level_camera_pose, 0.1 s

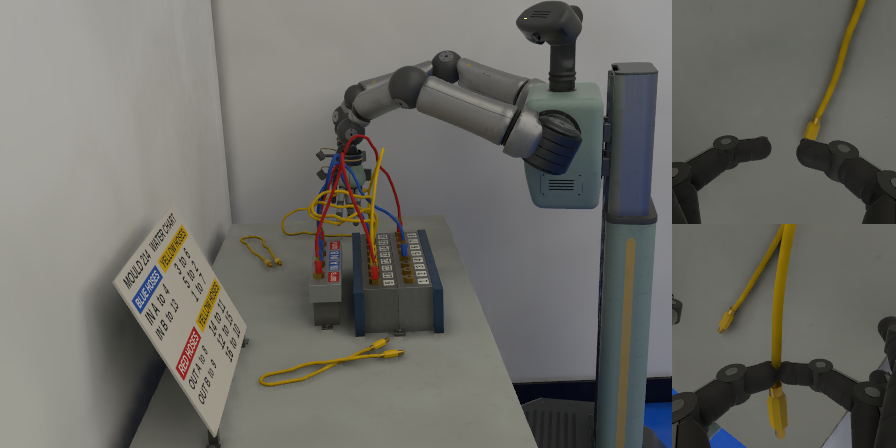R 9 625 2304, 2 90 -43, -38 41 83, 0, tips 0 -14 130, 23 77 146, 0 3 131, -23 77 146. L 13 641 2139, -3 100 0, 16 0 99, 17, tips 0 18 129, 23 -103 129, 0 -17 131, -23 -102 129. Base. Camera 726, -2 30 95, 100 5 0
R502656826502590457462541583000t500500500i500500500m500500500r500500500 L503660785497600500516500599017t500500500i500500500m500500500r500500500 B500500500

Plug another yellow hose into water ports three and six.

R502656826501590457462541583000t500511493m500484489 L504662787498600500520500598018t500501501i500501500
